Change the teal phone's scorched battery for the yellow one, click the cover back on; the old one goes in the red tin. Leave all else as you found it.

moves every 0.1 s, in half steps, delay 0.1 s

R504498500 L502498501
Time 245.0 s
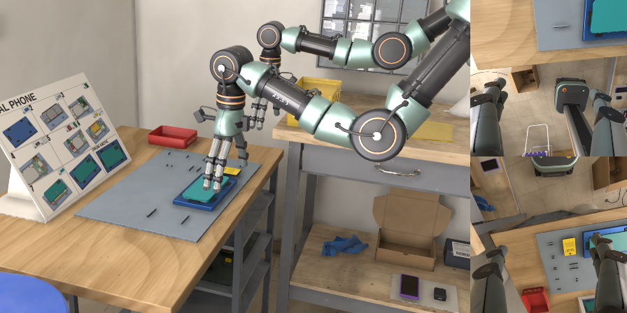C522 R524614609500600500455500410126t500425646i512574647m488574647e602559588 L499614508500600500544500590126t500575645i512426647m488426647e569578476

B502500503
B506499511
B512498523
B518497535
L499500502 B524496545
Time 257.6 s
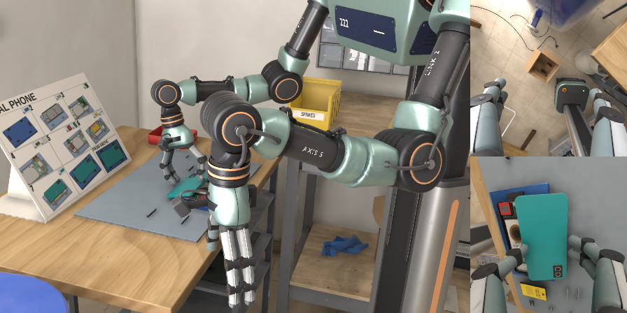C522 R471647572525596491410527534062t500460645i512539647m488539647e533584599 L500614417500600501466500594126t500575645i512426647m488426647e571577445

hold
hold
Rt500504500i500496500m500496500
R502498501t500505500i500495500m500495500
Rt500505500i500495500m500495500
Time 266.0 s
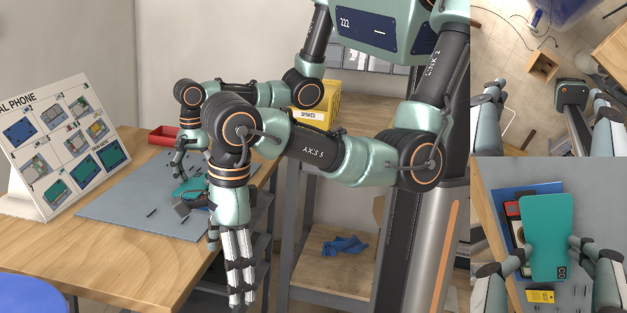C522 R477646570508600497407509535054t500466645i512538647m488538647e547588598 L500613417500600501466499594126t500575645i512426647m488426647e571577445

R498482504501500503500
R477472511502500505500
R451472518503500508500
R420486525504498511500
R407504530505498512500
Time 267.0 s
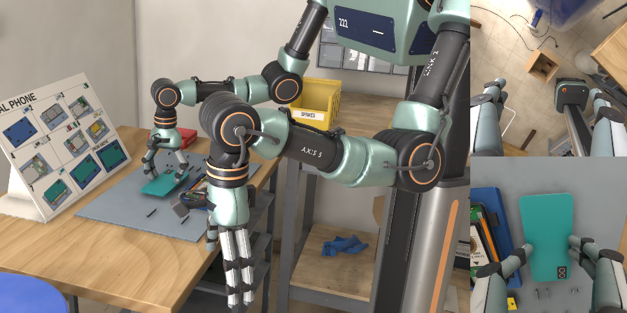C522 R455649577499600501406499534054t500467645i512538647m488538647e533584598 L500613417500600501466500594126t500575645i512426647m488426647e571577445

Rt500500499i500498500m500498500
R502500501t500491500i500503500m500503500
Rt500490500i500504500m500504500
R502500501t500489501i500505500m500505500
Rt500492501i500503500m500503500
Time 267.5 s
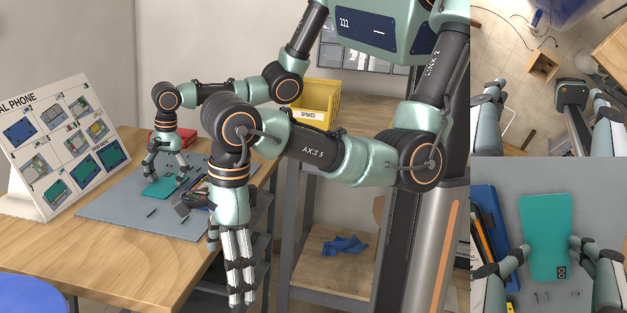C522 R456651577498600501406498534064t500459645i512540647m488541647e533585598 L500613417500600501466500594126t500575645i512426647m488426647e571577444

Rt500495500i500501500m500501500
Rt500501500
R502492501
R502480501t500503500
R507464499t500507500i500492500m500492500
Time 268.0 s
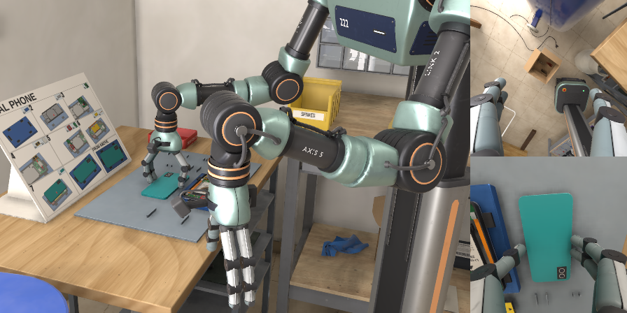C522 R456650577498600501406498534069t500456646i512542647m488542647e533585599 L500613417500600501466500594126t500575645i512426647m488426647e571577445

R516450495t500512500i500488500m500488500
R539450484t500512500i500488500m500488500
R568462471t500512500i500489500m500489500
R590480462t500503499i500497499m500497499
R596492459500498500500t500509498i500492499m500492499
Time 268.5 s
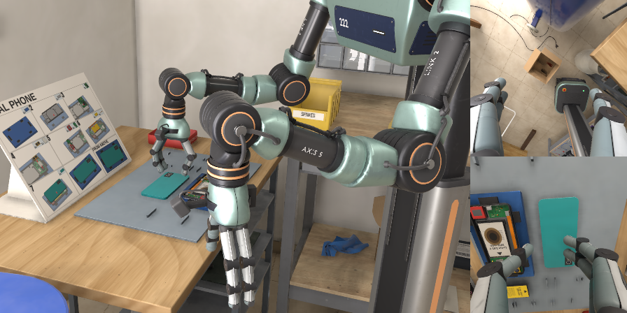C522 R466640573498600501406498534041t500470646i512528647m488528647e544588598 L500613417500600501466500594126t500575645i512426647m488426647e571577445

R590502462t500502500i500498500m500498500
R571508470t500508498i500494499m500494499
R545514482t500500501i500500501m500500501
R521516493
R505514498
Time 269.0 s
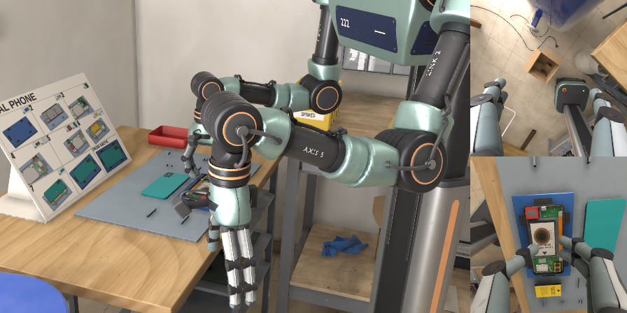C522 R483641565498600501406498534031t500476645i512524646m488524646e559590591 L500613417500600501466499594126t500575645i512426647m488426647e571577444

R500508500i500501500
R502504501
R502500501
hold
hold
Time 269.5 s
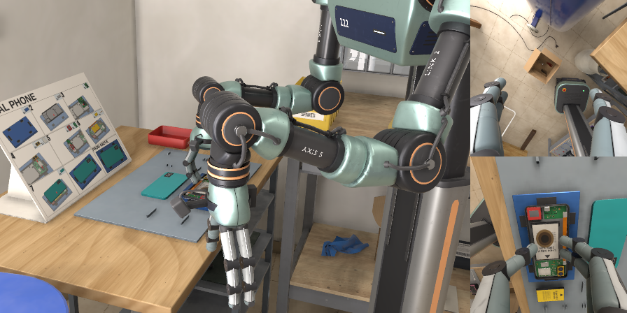C522 R483643564498600501406498534034t500474646i512525647m488525647e559590591 L500613417500600501466499594126t500575645i512426647m488426647e571577445

hold
R503508504
R503516504
R504518502
R502514501
hold
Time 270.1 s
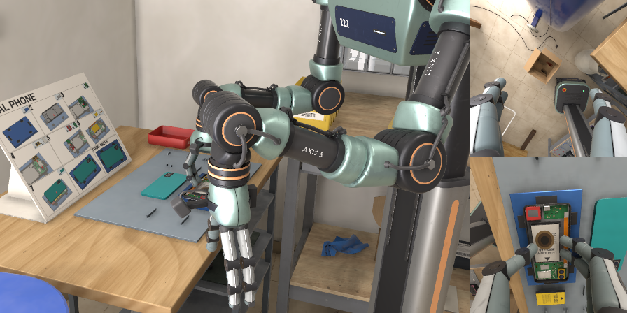C522 R484646565498600501406498534034t500474646i512525647m488525647e560590591 L500613417500600501466500594126t500575645i512426647m488426647e571577445

hold
Rt500504500i500495500m500494499
Rt500505500
R501502503500500500500i500494500m500494500
Rt500505500i500494500m500499500
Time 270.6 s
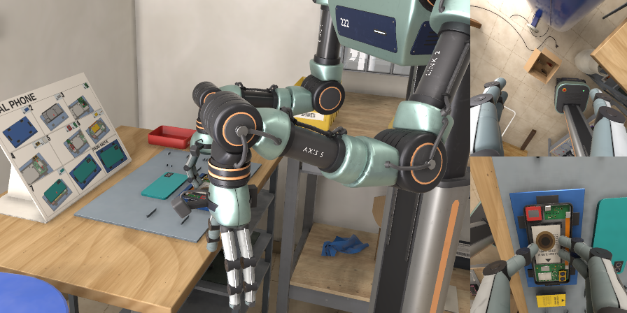C522 R484647565498600501406498534028t500477646i512522647m488522647e560590591 L500613417500600501466499594126t500575645i512426647m488426647e571577445

Rt500501500i500494500
Rt500504499i500496499m500496499
Rt500511497i500492497m500492498
R502504501t500517494i500488495m500488496
Rt500518493i500487495m500487495
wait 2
R502492501
R500480504
R495464524
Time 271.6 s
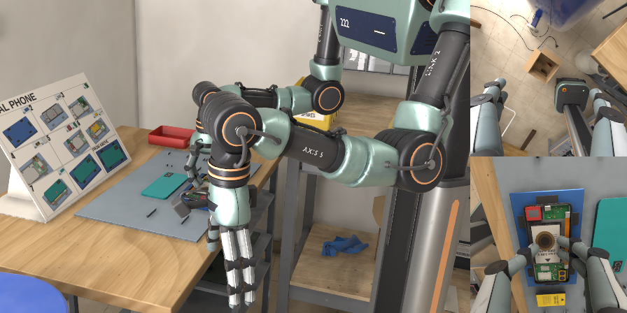C522 R484645565499600501406498534027t500477646i512521647m488521647e559590592 L500614417500600501466500594126t500575645i512426647m488426647e571577445

R489460548
R481470578502498501500
R472484602
R469494612501500503500
R466496617501500503500
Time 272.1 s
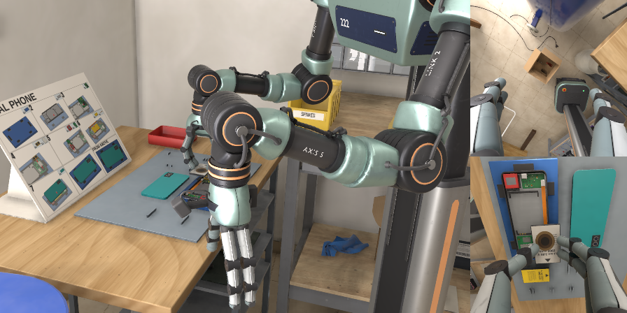C522 R478639585497600502406497533027t500477646i512521647m488521647e552585616 L500613417500600501466499594126t500575645i512426647m488426647e571577444

R470496615
R471496613501498503500
R471496613
R470494610501500503500
R469494612503500504500
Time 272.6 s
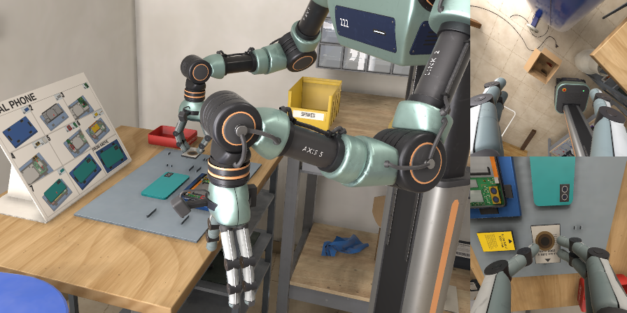C522 R469638615496600502405495532027t500477646i512521647m488521647e545567643 L500613417500600501466500594126t500575645i512426647m488426647e571577444

R470496615
R472496611501498503500
R469494612
R467494611503498504500
R464496609
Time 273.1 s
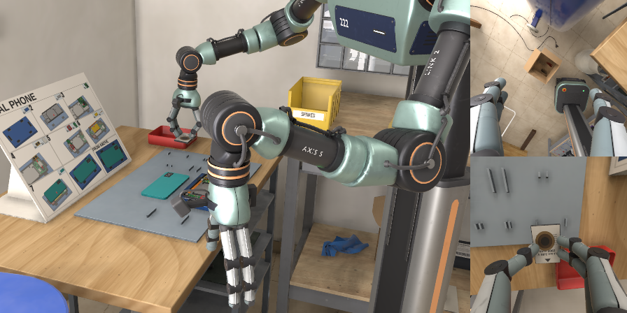C522 R460638645494600504405493531027t500477646i512521647m488521647e539553653 L500613417500600501466500594126t500575645i512426647m488426647e571577444

R457496608
R454496598502500501500
R458502580
R467510557
R480512530
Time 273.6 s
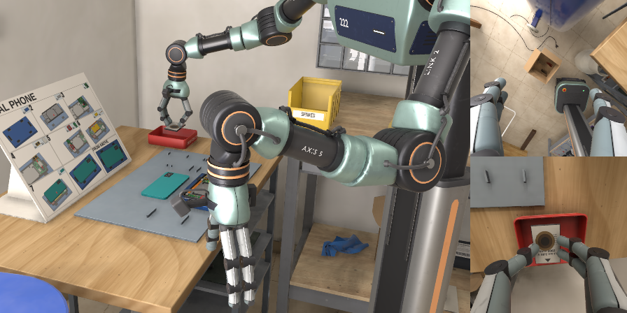C522 R449639669493600504405493531027t500477646i512521647m488521647e526555645 L500613417500600500466500594126t500575645i512426647m488426647e571577445

R495510506
R504506497
hold
R504498497
hold
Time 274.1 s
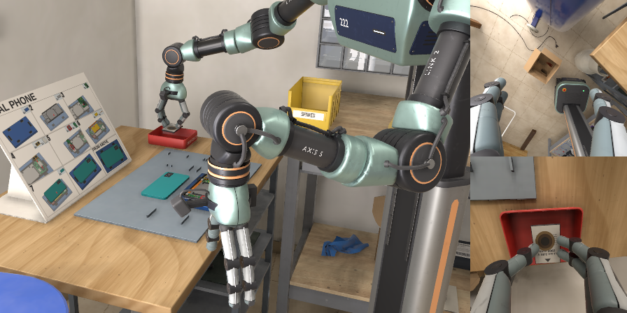C522 R448641670493600505405492531027t500477646i512521647m488521647e524556643 L500613417500600500466500594126t500575645i512426647m488426647e571577445

hold
hold
R504496497
R504494497
hold
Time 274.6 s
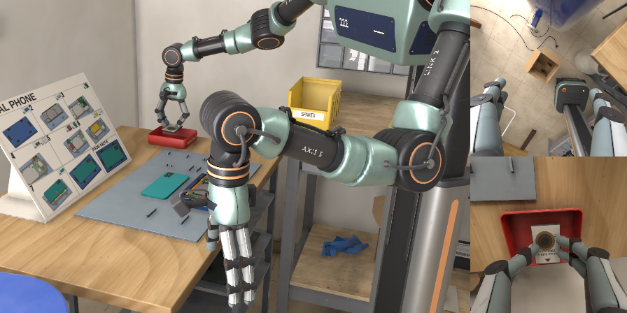C522 R448641670493600505405492531027t500477646i512521647m488521647e524556643 L500613417500600500466500594126t500575645i512426647m488426647e571577444

hold
hold
R503512499498500499500
R503528499
R501538498497500496500
R501536498
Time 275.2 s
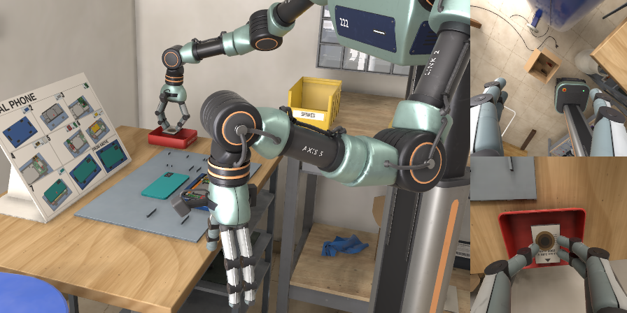C522 R448645670494600504405493531027t500477646i512521647m488521647e519557639 L500613417500600500466500594126t500575645i512426647m488426647e571577445

R502528496
R504518497500500500500
R504508500t500512496i500492497m500492497
R503502499t500501498i500502498m500502499
Rt500493500i500508500m500508500
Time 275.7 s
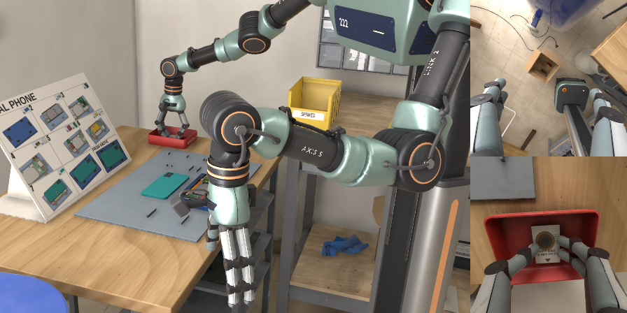C522 R448651670495600502405495531027t500477646i512521647m488521647e514557634 L500613417500600500466500594126t500575645i512426647m488426647e571577445

Rt500491500i500509500m500509500
Rt500491501
Rt500494500
R503492499t500499500m500501500
R503468499
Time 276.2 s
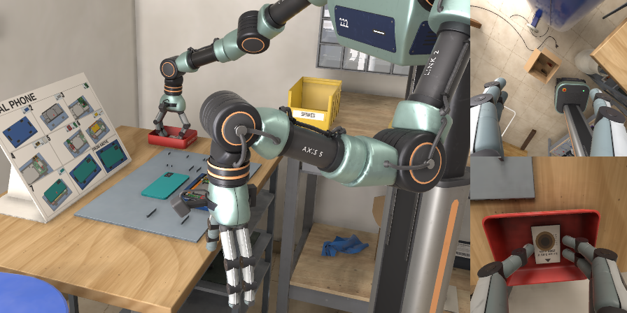C522 R448651670495600503405495531045t500467645i512530647m488530646e514557634 L500613417500600500466500594126t500575645i512426647m488426647e571577445

R505442498t500504500i500496500m500496500
R517436484500490500500t500505500i500495500m500495500
R530446466500478500500t500505500
R545468440498462499500
R561486418498448499500
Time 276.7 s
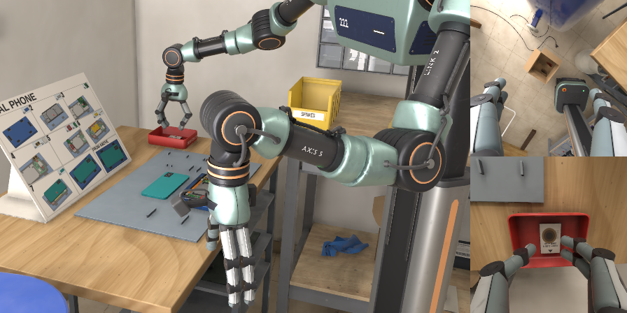C522 R452639665495600503402495521036t500473645i512526647m488526646e531555648 L500613417500600500466500594126t500575645i512426647m488426647e571577444

R568498409498442499500
R569500407498440499500
R569502405497438496500
R568502409497440496500
R565500409498440499500
